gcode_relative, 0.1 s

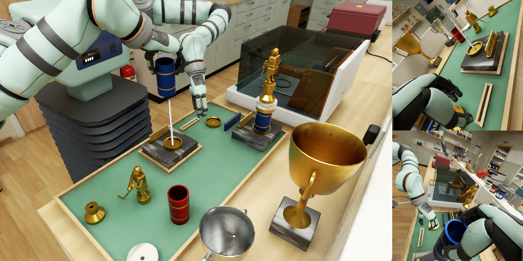R 467 -93 1131, -31 29 -91, 67 74 0, 37, tips 13 12 104, 18 62 105, 3 62 106. L 444 70 926, 0 -1 -100, -80 60 -1, 33, tips 13 -16 105, 18 -62 105, 3 -62 105. Camera 819 -492 1351, -45 66 -60, 83 56 -1

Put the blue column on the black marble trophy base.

T1 G91 G1 X0.0 Y0.1 Z0.0 A0.0 B0.0 C0.0 S22.1
T1 M100 (thumb) 0.0 1.1 -1.0
T2 G91 G1 X12.2 Y7.5 Z-4.8 A0.1 B0.3 C-2.2 S33.3
